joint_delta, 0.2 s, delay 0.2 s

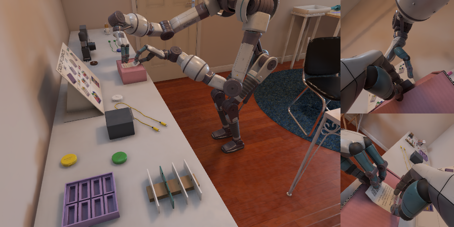R joints 89 16 -39 70 76 -87 -57, 861 -8 936, 10 4 -99, -4 100 3, 26, tips 22 35 153, 29 81 154, 6 81 154. L joints 45 13 -39 113 -56 -51 62, 777 2 921, 87 6 -50, -50 -2 -87, 0, tips 22 -51 153, 29 -67 154, 6 -67 154. Torso joints 417. Base. Camera 981 1407 1448, -23 -79 -56, -95 30 -2

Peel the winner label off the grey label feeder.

R485493494495493512495501t500500500i500500500m500500500 L501500501499502501500500t501492497i500506498m500504498 B500500500
